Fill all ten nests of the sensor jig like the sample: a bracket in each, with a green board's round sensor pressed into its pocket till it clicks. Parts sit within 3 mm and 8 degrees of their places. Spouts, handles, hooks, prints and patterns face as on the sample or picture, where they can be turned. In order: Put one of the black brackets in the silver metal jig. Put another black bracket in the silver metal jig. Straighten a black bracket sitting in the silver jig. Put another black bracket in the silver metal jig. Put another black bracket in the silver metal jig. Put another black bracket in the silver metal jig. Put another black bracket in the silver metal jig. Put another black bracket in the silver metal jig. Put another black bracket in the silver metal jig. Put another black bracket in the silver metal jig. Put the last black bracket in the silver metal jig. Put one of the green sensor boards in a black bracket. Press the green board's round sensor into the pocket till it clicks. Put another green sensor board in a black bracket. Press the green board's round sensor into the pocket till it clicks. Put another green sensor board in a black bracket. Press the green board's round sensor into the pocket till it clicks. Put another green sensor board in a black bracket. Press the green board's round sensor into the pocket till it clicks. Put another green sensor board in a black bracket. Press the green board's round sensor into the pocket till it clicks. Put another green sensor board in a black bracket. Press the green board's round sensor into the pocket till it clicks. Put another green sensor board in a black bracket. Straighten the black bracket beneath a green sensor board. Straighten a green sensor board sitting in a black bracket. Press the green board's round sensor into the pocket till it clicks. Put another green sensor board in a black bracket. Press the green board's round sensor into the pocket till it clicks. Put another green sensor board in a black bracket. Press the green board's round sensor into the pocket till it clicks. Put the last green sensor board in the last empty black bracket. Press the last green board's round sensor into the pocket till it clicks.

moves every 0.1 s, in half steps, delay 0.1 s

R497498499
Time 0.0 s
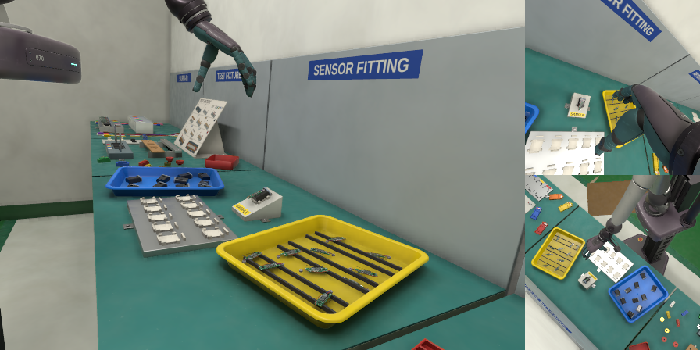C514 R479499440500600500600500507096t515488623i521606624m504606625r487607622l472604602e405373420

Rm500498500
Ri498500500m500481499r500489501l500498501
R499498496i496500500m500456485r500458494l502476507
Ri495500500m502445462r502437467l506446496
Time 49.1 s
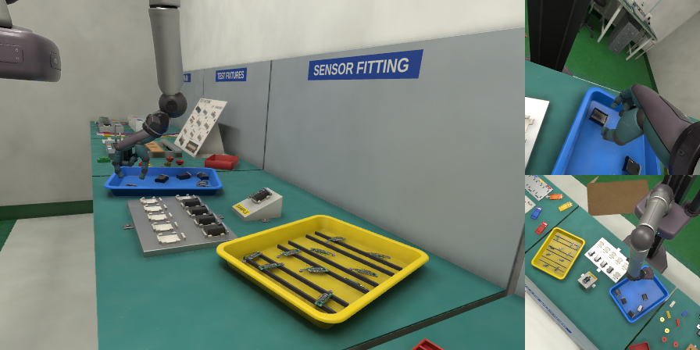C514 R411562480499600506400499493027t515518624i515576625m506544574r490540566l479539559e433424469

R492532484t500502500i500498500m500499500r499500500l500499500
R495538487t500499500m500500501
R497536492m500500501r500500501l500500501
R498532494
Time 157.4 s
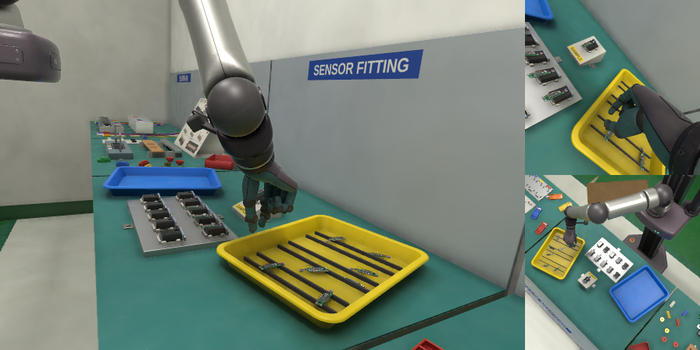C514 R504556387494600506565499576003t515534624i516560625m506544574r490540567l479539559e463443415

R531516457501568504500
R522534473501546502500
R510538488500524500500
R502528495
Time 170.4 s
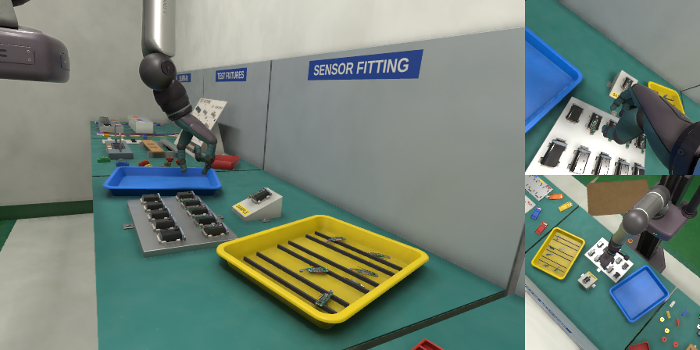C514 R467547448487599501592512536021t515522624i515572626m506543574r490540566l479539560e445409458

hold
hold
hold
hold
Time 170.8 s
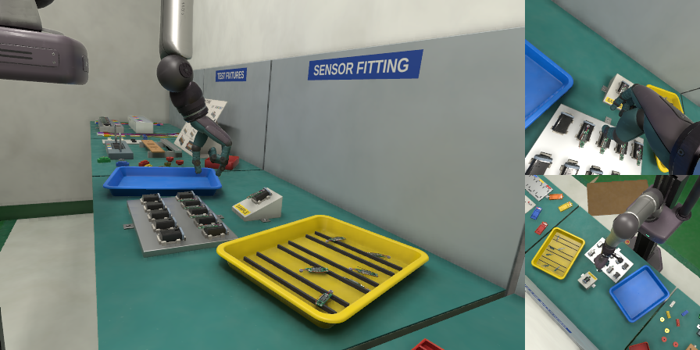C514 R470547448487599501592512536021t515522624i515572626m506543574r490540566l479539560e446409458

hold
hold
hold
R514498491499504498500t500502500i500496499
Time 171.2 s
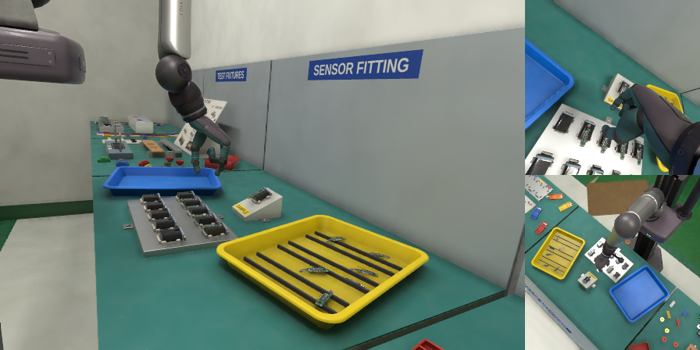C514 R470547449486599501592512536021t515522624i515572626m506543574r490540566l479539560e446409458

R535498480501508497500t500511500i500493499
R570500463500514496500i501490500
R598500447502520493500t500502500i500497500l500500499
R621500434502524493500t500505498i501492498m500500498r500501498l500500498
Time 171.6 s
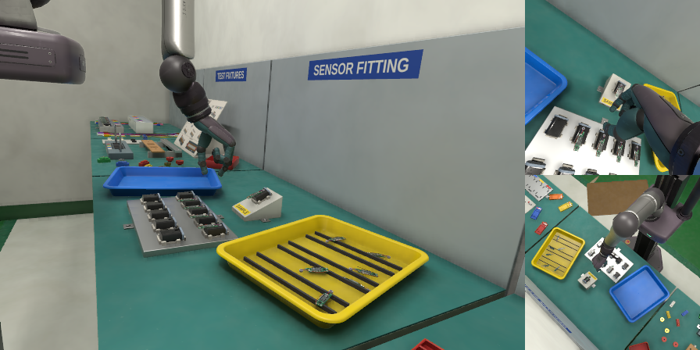C514 R477547445488599502594511531008t515531624i515564625m506543574r490540566l479539560e450409453

R634498429501526491500t500499500i500499500m500501500r500501500l501500500
R640498424501528491500t500505499i500495499m500500499r500500499l501500500
R641498426501528491500t501507498i501493498m500500497r500500498l500500498e544522439
R641498426503530490500t500501501i500499501m500500501r500500501l500500501e542526440
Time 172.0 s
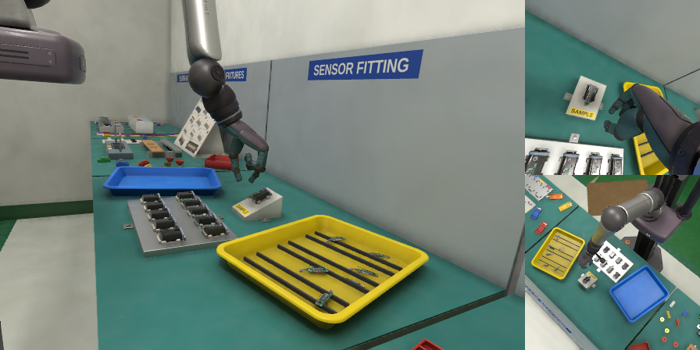C514 R500547433493600504598506516004t515533623i516560624m506544573r490541565l479539559e458412442

R641498426503528490500t500499501i500501501m500500501r500500501l500500501e541530438
R641498426503530490500t499497502i499504502m500500503r500500502
R641498426503530490500m500500501
R639498427504530492500
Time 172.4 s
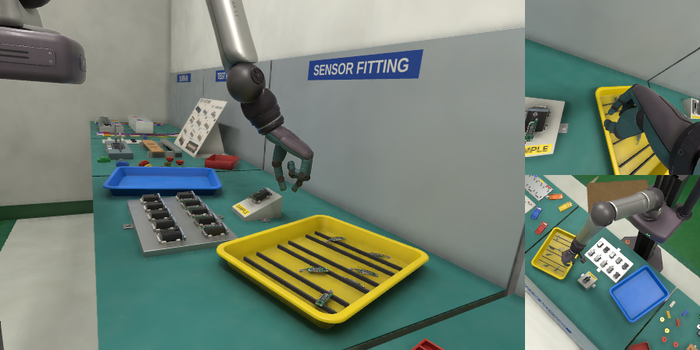C514 R522547423498600506600502502003t515534624i516559625m506543574r490540566l479539559e464415433

R639500427505528492500
R639504427505528492500
R632514430505526492500
R609540443504522492500
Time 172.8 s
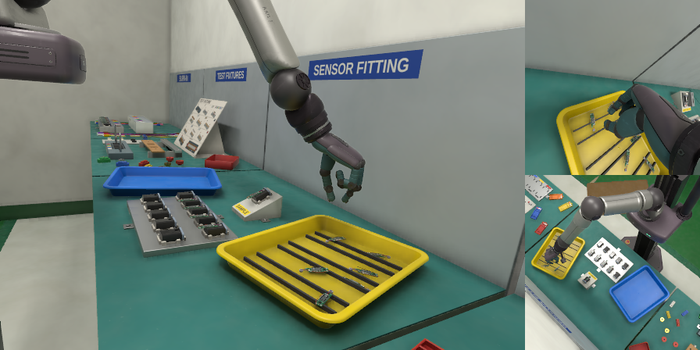C514 R546548410503600509599498485004t515533625i515561626m506543574r490540566l479539559e470423418

R578566458502516495500
R543578478500510496500
R520568490
R504542500
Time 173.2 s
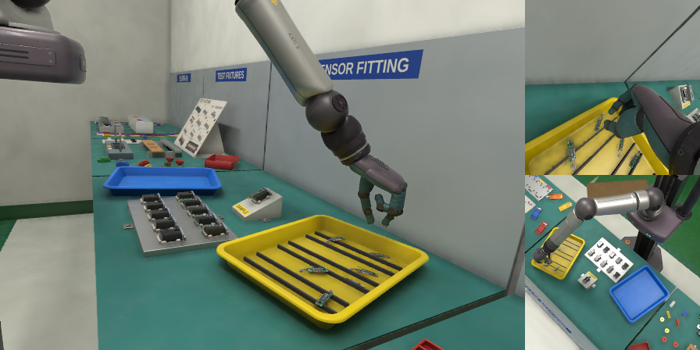C514 R563558401507599510596496473004t515533625i515561626m506543574r490540566l479539559e475442409

R499518503
hold
R498498501500500500500
hold
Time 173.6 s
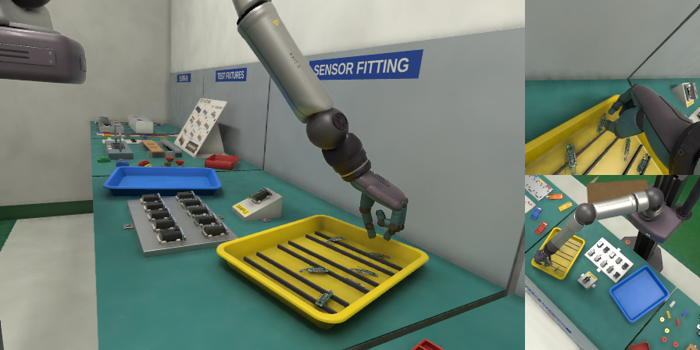C514 R563562402508599510596495473004t515533625i515561626m506543574r490540566l479539559e476445410

R498498501
hold
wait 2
R494498502
hold
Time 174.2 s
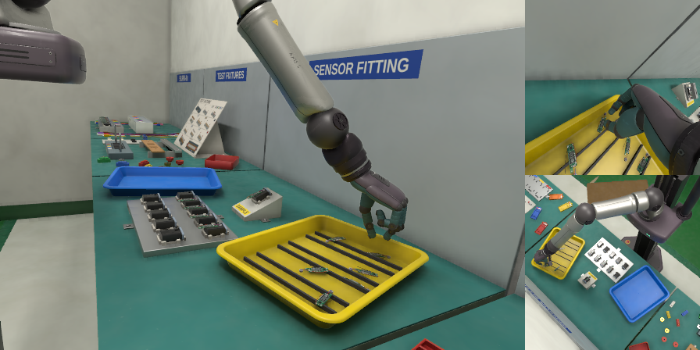C514 R563562402508599510596495473004t515533625i515561626m506543574r490540566l479539559e476445409

hold
hold
R497510499
R496522500
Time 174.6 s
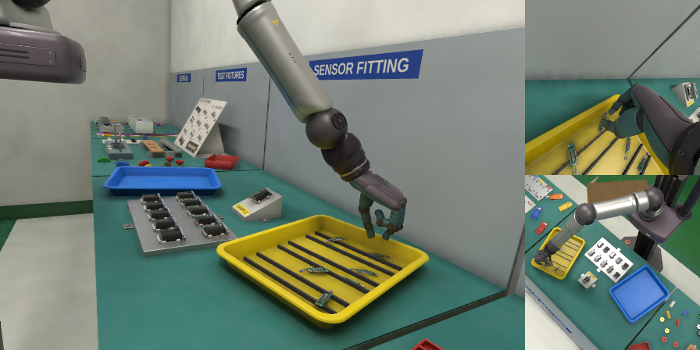C514 R563562402508599510596495473004t515533625i515561626m506543574r490540566l479539559e476445410

R496534500
R496538500
R497536499
R497528499
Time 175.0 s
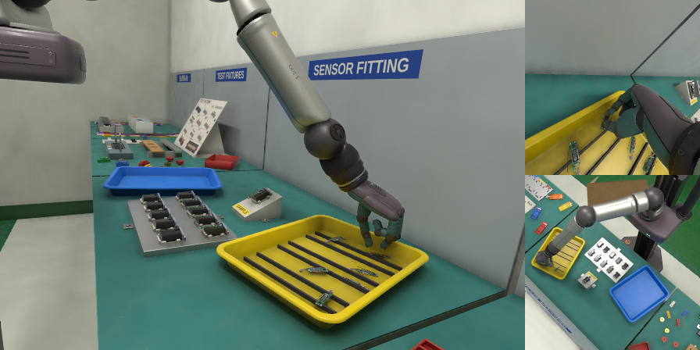C514 R563569402508599510596495473004t515533625i515561626m506543574r490540566l479539559e476451410

R497516499
hold
hold
hold
R496502501
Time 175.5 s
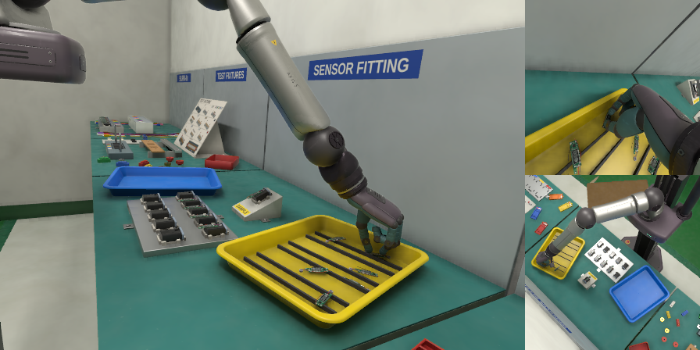C514 R563570402508599510596495473004t515533625i516560625m506543574r490540566l479539559e476452411

Rt500506500i501495500
hold
Rt500506500i501494500
R496502500t500507500i500494500
Rt500504499i500497499
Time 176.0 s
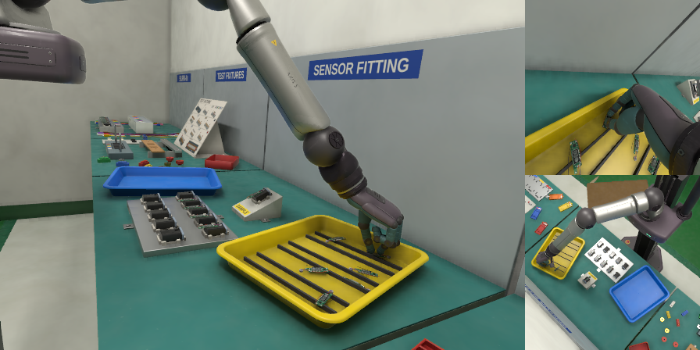C514 R563570402508599510596495473000t515538625i516555626m506543574r490540566l479539559e476452411

Rt501509497i501491497m500500499r500500499l500500499
Rt501514495i502487495m500500497r500500497l500500497
Rt501515495i502486495
Rm500500497r500500497l501500497
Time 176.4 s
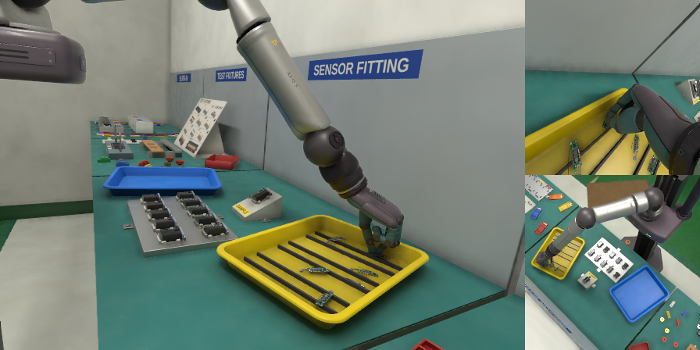C514 R563570402508599510596495473000t515540625i516553626m506543572r490540564l479539558e476452411

Rm500500497r500500497l501501498
R496498500m500500497l501501498
R496490500m500500497r500500497l500500498
R498480501
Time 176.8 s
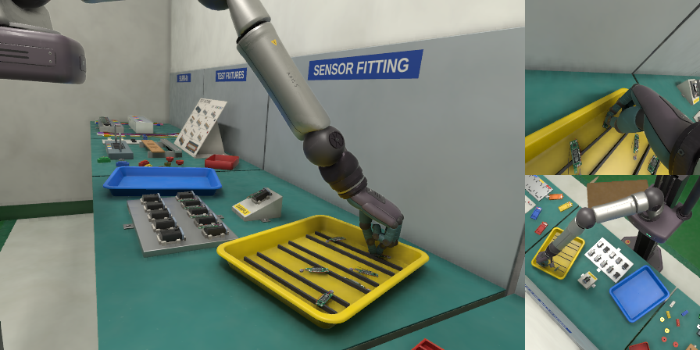C514 R563570402508599510596495473000t515541625i516553626m507544569r490540561l479540555e476452411

R498470501t501510496i502490496m500500497r500500497l500500498
R498470501t501507498i501493498m500500497r500501498l500501498
R497478499m500501498l500501499
Rr499502500
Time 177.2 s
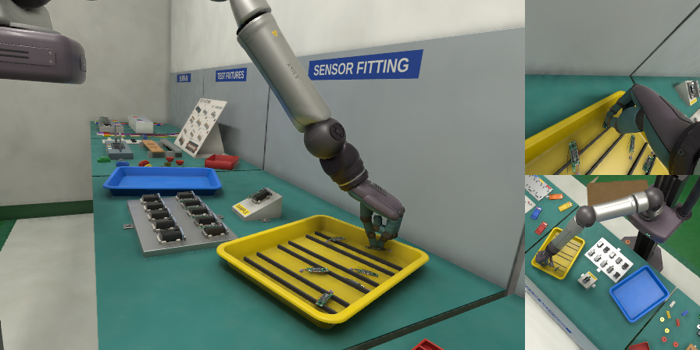C514 R563566402508599510596495473000t515541625i516554626m507544565r491541558l479541552e476449411

Rm500500501r499501501l500500501
R498498501
hold
R498494501
R498478501
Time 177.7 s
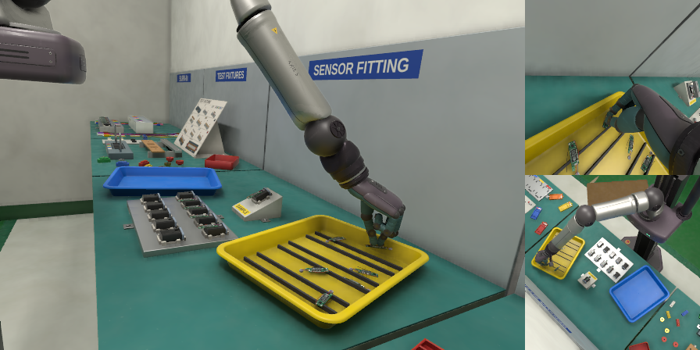C514 R563566402508599510596495473000t515541625i516553626m507544566r490542559l478541553e476448410

R494456502
R478422510500496500500
R455400523500492500500
R417408541501484502500
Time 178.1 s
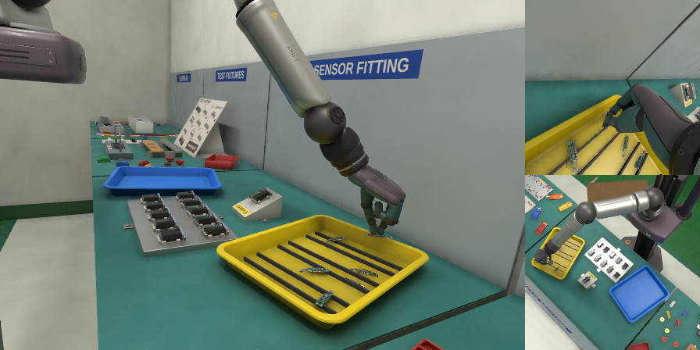C514 R560555403508599510597495475000t515541625i516553626m507544566r490542559l478541553e474436411

R384438560503476501500t501508497i501492497e464396554
R358470572503472503500t501509497i501491497m500501499r500500499e466420568
R349488577503470503500t501511496i502489496m500501498r500501498l500500499
R347496576503470503500t501512496i502488496l500501498
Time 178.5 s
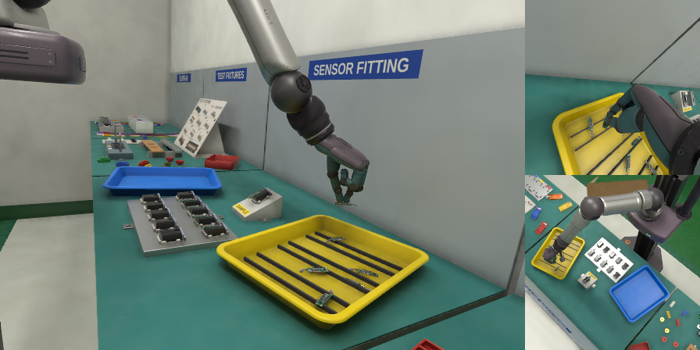C514 R539547414506599512599496489000t514541625i516553626m507545565r490542558l478541553e468420422

R347500576503470503500t502513495i503487495m500500498r500501498
R349500575503470503500t502514495
R349500575503470503500i502487495
R349500575503470501500e471484560
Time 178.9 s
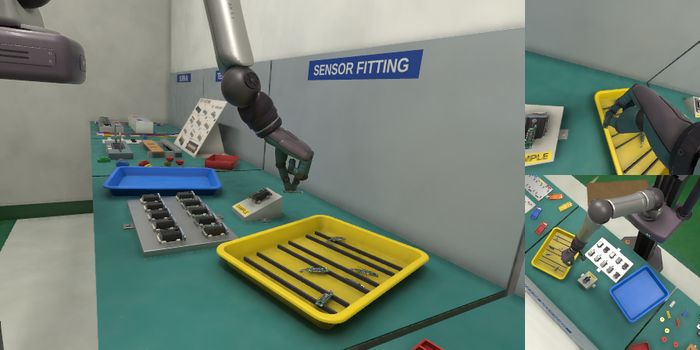C514 R513547427502599514600497506000t515541625i519553626m507545563r490543556l478542551e463414433

R349500575504470500500e472490562
R349500575504470500500e474496561
R349500575505470502500e475500558
R349500575505470502500e475506560
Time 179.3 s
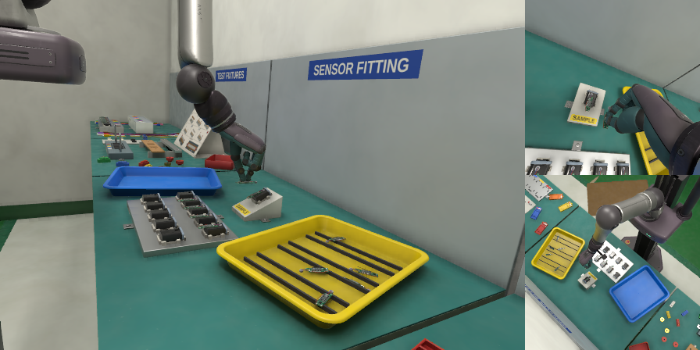C514 R488547441499599516597497524000t514541625i518553626m507545563r490543556l478542551e458413444

R349502575505470502500
R351504575504470500500
R357512570506470500500
R382536556504476500500
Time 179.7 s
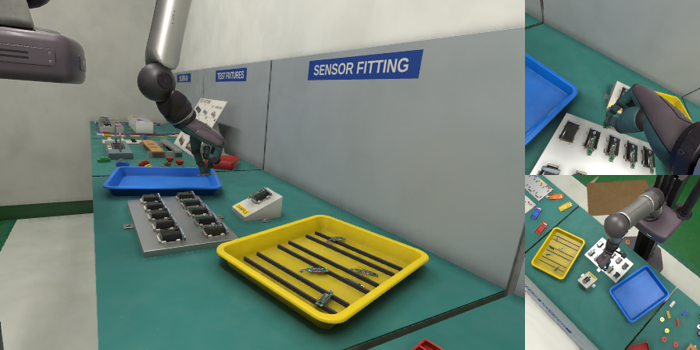C514 R465547452496598518592496538000t514541625i518553626m507545563r490543556l478542551e455415452

R413560541504482500500t502512495i501488495
R449570523503490501500t501509497i500492497
R474564510t501507498i500493498m500500501r500500501e511584530
R490542502m500500502l501499501e508552516
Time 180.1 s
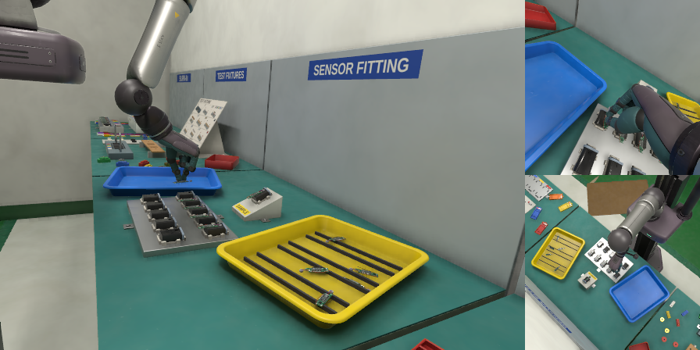C514 R451557460494598520588496547000t514541625i517553626m507545563r490543556l478542551e455428462

Rr500499502l501499502
Rm500500502
hold
hold
hold
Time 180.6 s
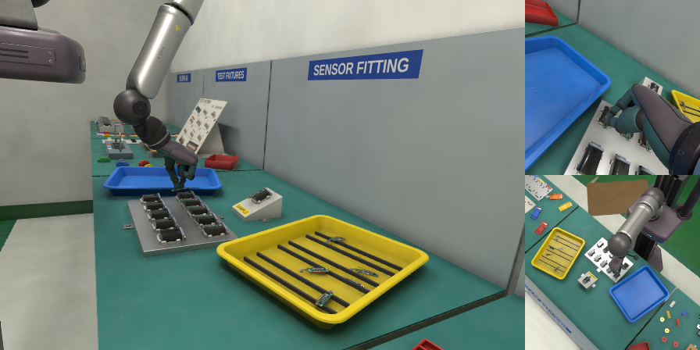C514 R451561460494598520588496548000t514540625i517552626m507545566r490542558l479541553e456435464

hold
R500500496
hold
hold
R501498497
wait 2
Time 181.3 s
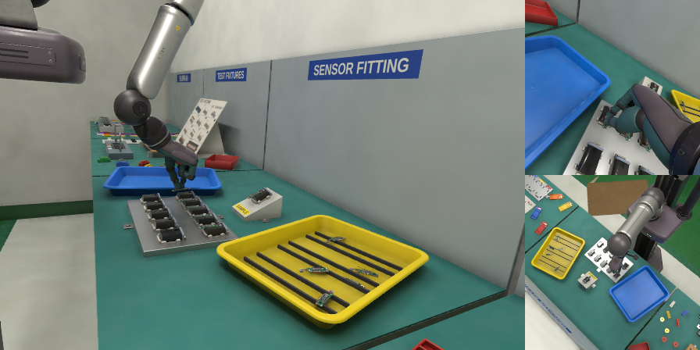C514 R451561460494598520588496548000t514540625i517552626m507545566r490542558l479541553e456435464

hold
R499506498500502500500
R497512499503504501500
R497514499
R499512498
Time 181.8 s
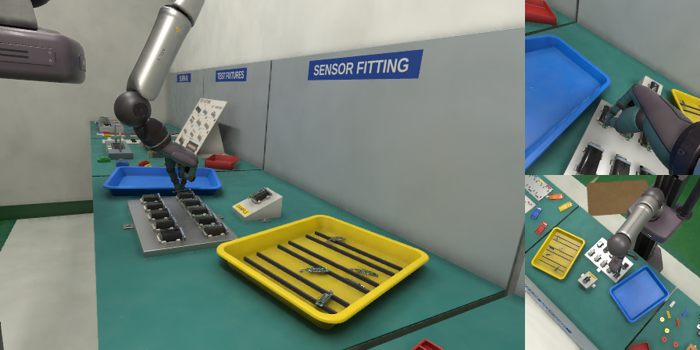C514 R451562460494598520588496546000t514540625i517552626m507545566r490542558l479541553e456436464

R499508498
Ri501494498m500499501r500500501
Rt501504498i500498498m500499502r500500502l500500502
R499498498t501498499i500504500m500499505r500498503l501499504
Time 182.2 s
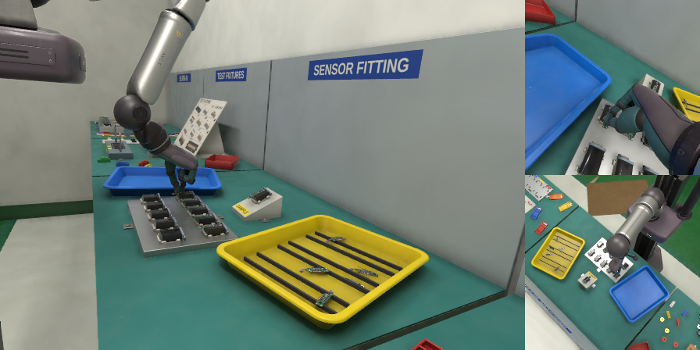C514 R451563460494598521589496546000t514540625i517552626m507544566r490542559l479541553e457438464

Rt501494499i499509500m500500506r500498504l500499504
Rt501494500i499510500m500500506r500500503l500500503
Rr500500502l500500502
Rr500500502
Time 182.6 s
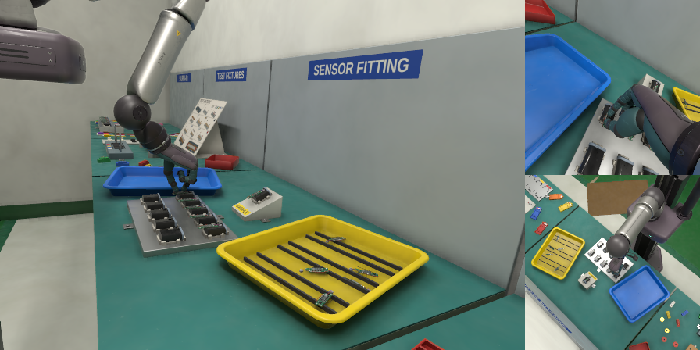C514 R451563460494598521589496546001t515535624i516558625m507543573r490541563l478540558e457438464

Ri500501500r500500502
Rt500494500i499505500r500500502l500499501
R499494498t499489500i499511500
R499490498
Rt500494500
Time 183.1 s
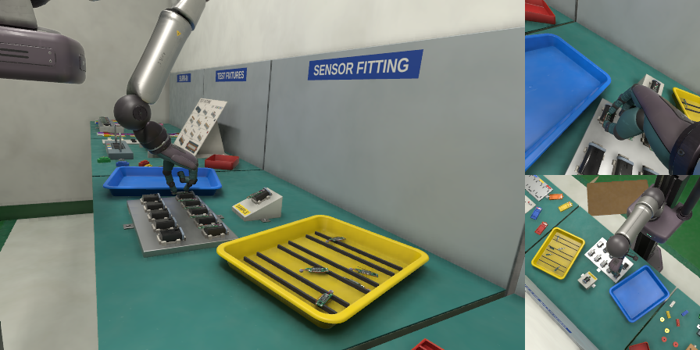C514 R451563460494598521589496546011t515529625i515565625m507543574r490540566l478539559e457437464

hold
hold
hold
hold
R500498500492500503500
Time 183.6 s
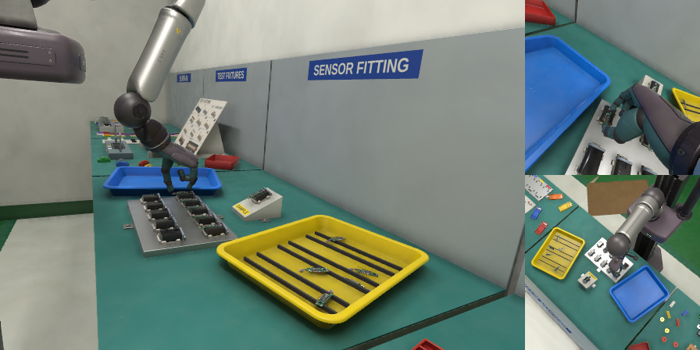C514 R451562460494598521589496546020t515523624i515571625m507543574r490540566l478539559e457436464

R501496502485500506500
R500496506477498506500
R500496506473498508500
R500500506475498507500
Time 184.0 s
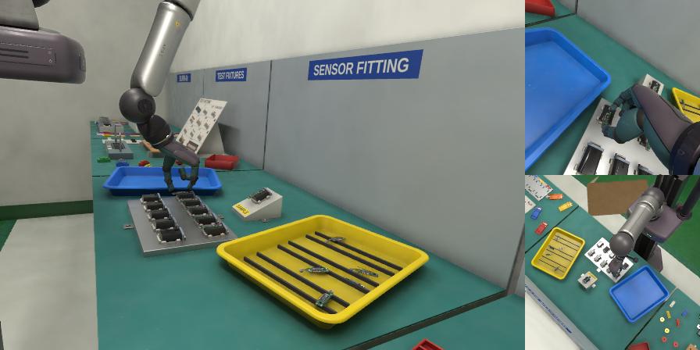C514 R451562460490599510588504547020t515523624i515571625m507543574r490540566l478539559e452430467

R501502504479500508500
R501508502487500505500
R500512500
R499512498
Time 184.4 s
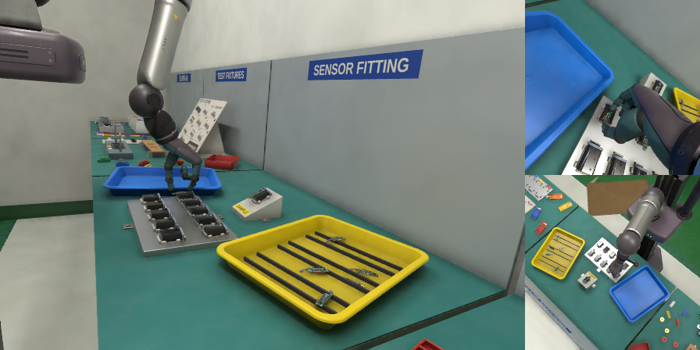C514 R451563461487599501588511546020t515523625i515571625m507543574r490540566l478539559e448426469

hold
hold
hold
R496486495i500502501
R498464494
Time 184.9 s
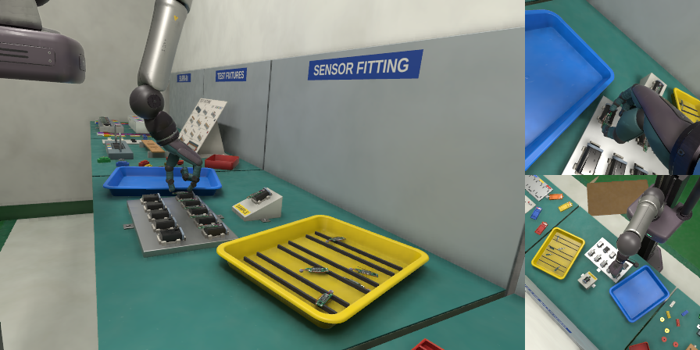C514 R452563461488599501588511546019t515523624i515570625m507543574r490540566l478539559e448426470

R510430486496504501500
R529408470494512502500t500506500i500494500
R561418441491526503500t500511500i500488500
R594446414487538505500t500505499i500494499
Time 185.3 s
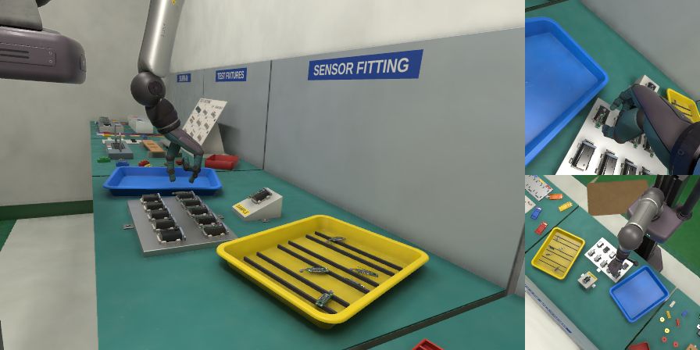C514 R454552458487599499590513542016t515525625i515569626m507543574r490540566l478539559e444410462

R616474393484546504500t500503500i500495500
R627490387482548503500t500501499i500496499
R628496384479550501500t500506499i501491498m500500498r500500499l501500499
R628498384479550501500t500500499i500498500m499500500r500500501l501500500
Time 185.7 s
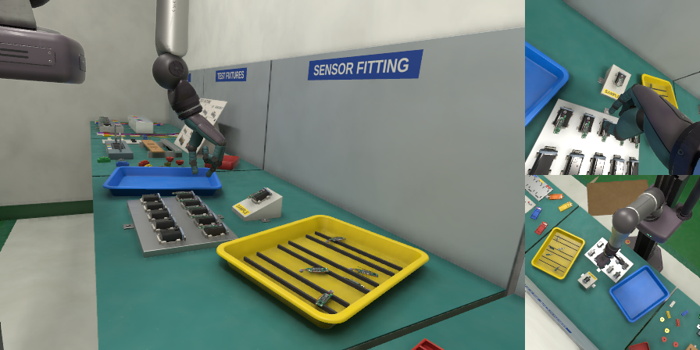C514 R473547441483598494597518516006t515531624i515561625m507543574r490540566l478539559e449406451

R626498385478550499500t500503499i500496499m500500499r500500499
R628500384478550499500t500500501i500503501m500500501r500500501
R628500384478548498500t500502500i500498499r500500499
R628500384477548496500t501506499i501494498m500500498r500500498l500501498
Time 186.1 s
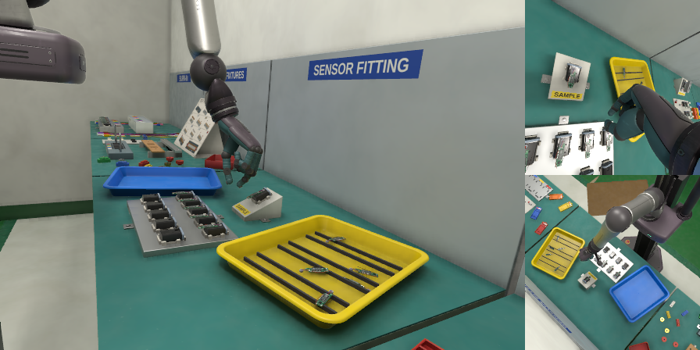C514 R492547423480597488598519489002t515533623i516557625m506543573r490540566l479539559e452409450

R626500385475548496500t500500501i500503501m500500501r500500501l500500501
R627500387475548495500m500500501r500500501l500500501
R627500389475548495500e540616517
R627500389476548492500i499502500e546626498
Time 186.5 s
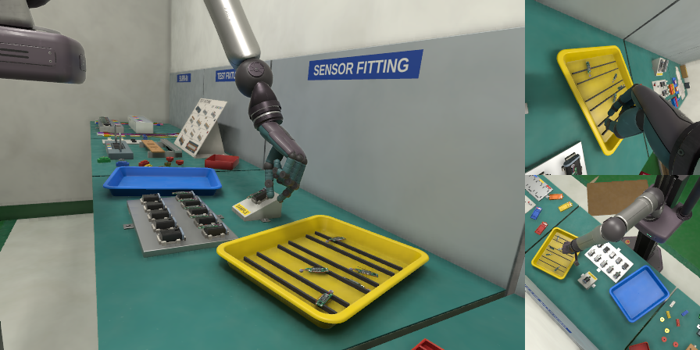C514 R516547401476595480589513456003t515534624i516560625m506543574r490540566l479539560e460427454

R627502387476546492500e549634477
R621512389476544492500
R603540409478538493500
R577570431483528494500
